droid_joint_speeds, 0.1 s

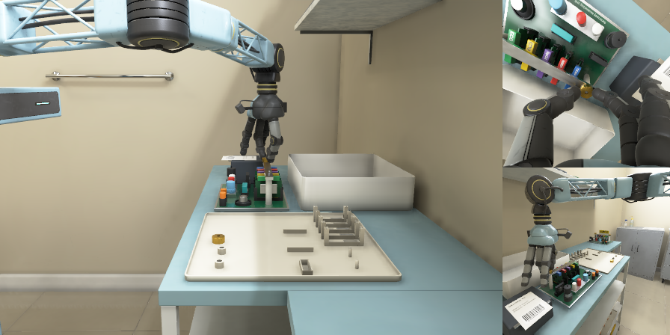R joints 11 86 82 85 95 -82 129, 732 371 114, 0 0 -100, -55 83 0, 19, tips 0 -22 176, 30 98 175, 0 21 178, -30 108 171. Torso joints 595. Camera 830 -856 321, -12 97 -20, 99 12 0

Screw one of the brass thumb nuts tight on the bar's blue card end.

[-0.02, -0.05, -0.07, -0.02, 0.07, 0.05, 1.37, 0.97, 0.000, 0.000, 0.000, 0.000, 0.000, 0.000, 0.000, 0.000, 0.000, 0.000, 0.000, 0.000, -0.001]
